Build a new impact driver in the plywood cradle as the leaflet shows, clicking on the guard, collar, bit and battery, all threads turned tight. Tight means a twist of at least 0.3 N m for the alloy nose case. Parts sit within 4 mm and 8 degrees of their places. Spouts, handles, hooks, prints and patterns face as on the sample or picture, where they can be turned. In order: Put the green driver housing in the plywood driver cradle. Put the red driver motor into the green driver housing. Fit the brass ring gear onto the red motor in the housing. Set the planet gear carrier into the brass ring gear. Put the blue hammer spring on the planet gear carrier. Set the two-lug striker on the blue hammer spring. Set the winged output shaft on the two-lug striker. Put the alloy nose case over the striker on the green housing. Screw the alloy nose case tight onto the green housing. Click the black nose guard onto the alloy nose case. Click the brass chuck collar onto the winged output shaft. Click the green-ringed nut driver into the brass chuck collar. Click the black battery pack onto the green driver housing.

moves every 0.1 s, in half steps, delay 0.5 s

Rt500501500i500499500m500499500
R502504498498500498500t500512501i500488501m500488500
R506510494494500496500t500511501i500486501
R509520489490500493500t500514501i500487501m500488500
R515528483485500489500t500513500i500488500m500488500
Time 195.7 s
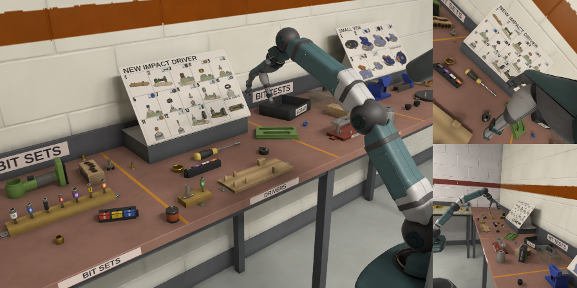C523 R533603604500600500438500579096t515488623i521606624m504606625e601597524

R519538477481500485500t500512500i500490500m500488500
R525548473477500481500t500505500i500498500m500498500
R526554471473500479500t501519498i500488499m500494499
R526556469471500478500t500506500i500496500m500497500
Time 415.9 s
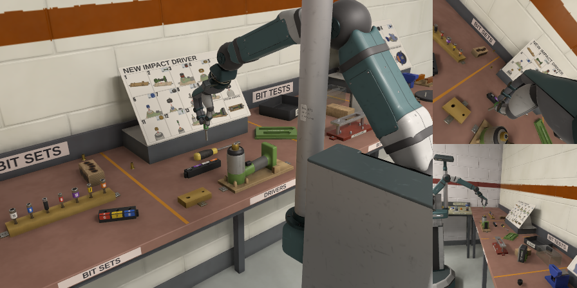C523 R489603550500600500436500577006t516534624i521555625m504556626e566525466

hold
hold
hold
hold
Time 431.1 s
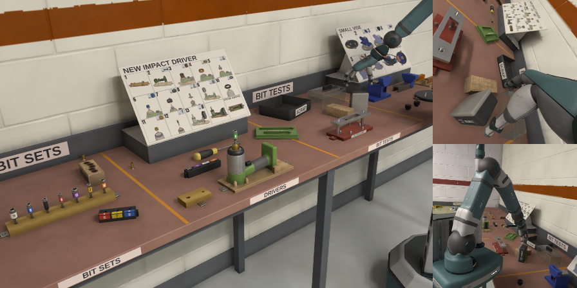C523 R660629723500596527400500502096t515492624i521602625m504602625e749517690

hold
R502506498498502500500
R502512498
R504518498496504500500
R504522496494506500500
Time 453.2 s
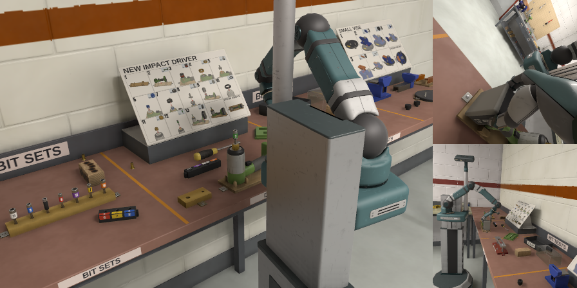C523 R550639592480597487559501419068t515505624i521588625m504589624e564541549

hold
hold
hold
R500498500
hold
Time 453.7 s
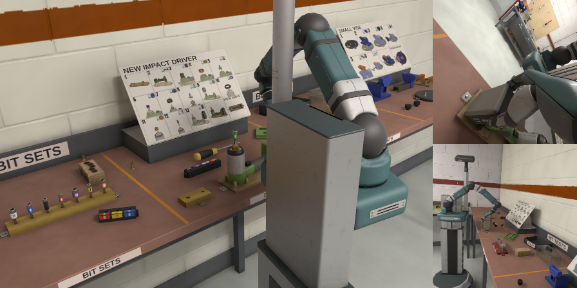C523 R549639592480597486559501420068t516505624i522588625m504589625e564540548

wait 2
Rt501539493i498476498m500486498
R500500500t500519499i499488500m500493500
Rt500499500i501500500m500500501
Rt500498500i500502500m500502500
Rt500496500i500504500m500504500
Rt499488499i499511500m500511499
Rm499512500
Rt499494500i499505500m499505500
hold
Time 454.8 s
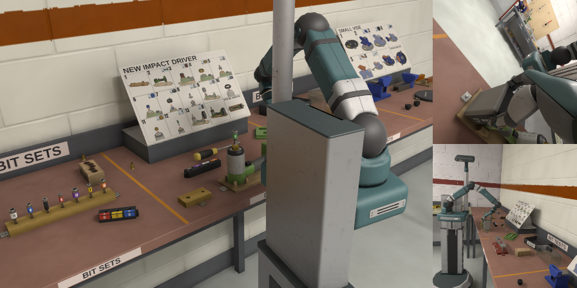C523 R549639592480597486560501420070t516505624i522589625m505590625e564540548

R500498500t500495499i500505499m500505500
R500494500t500495499
R500482500i500504499
R502468500
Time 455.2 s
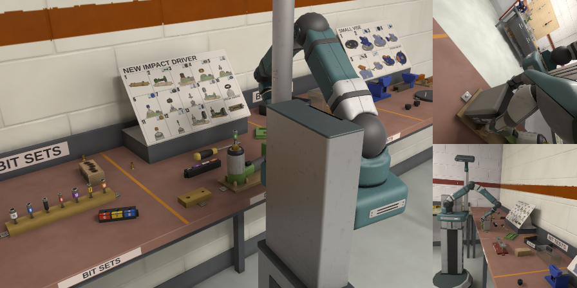C523 R549639592480597486560501420091t516494624i522600625m505600625e564540548

R502450498
R500436498
R500430500
R500430500
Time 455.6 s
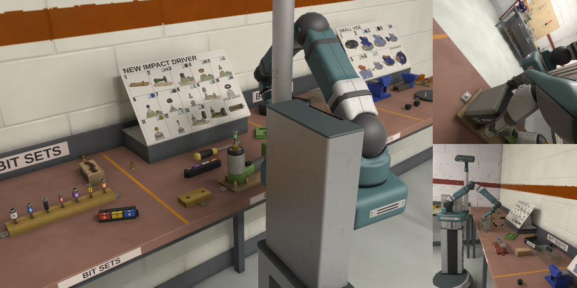C523 R549638592480597487559501420096t515489623i521605624m504605625e564540548

R500438500
R500450500
R500464500
R500478500
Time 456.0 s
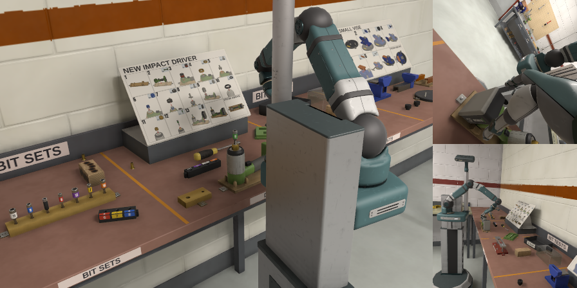C523 R549628592480597487559501420096t515488623i521606624m504606625e565536544

R500490500
R500496500
hold
hold
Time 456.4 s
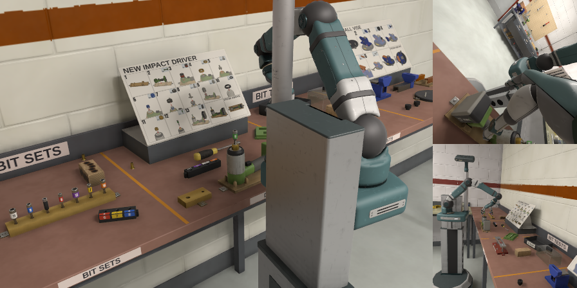C523 R549614592480597487559501420096t515488623i521606624m504606625e567532540

hold
hold
hold
hold
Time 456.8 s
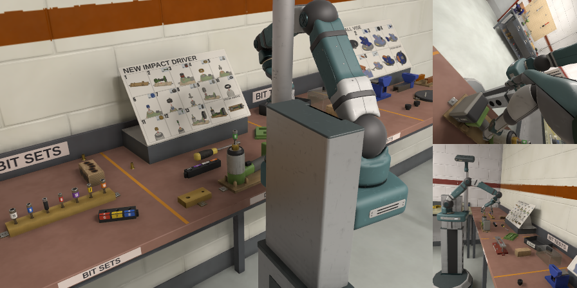C523 R549611592480597487559501420096t515488623i521606624m504606625e567531540

hold
hold
hold
hold
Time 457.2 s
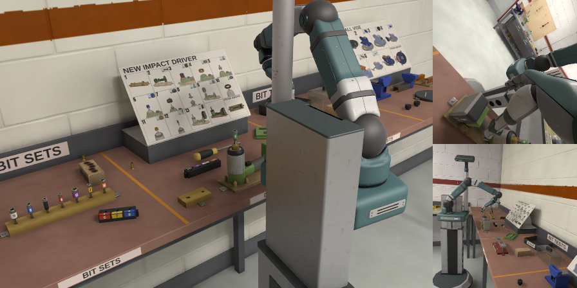C523 R549611592480597487559501420096t515488623i521606624m504606625e567531540

hold
hold
hold
hold
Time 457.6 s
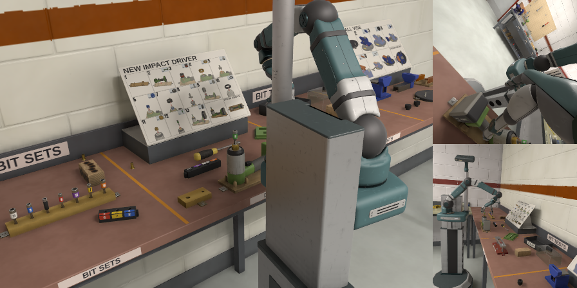C523 R549611592480597487559501420096t515488623i521606624m504606625e567531540

done
